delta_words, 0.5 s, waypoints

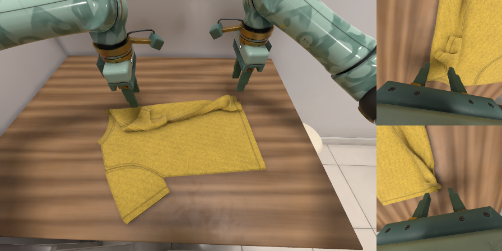R 146 301 375, 0 100 4, -6 -4 100, 45. L -146 302 315, 0 100 4, 12 4 -99, 45. Base. Head 0 54. Camera 424, 0 81 58, 100 0 0

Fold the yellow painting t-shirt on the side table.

R left 2 down 67 near 2 tipnear 3 ccw 2 L right 8 down 63 away 4 tipnear 3 cw 2 B500500500
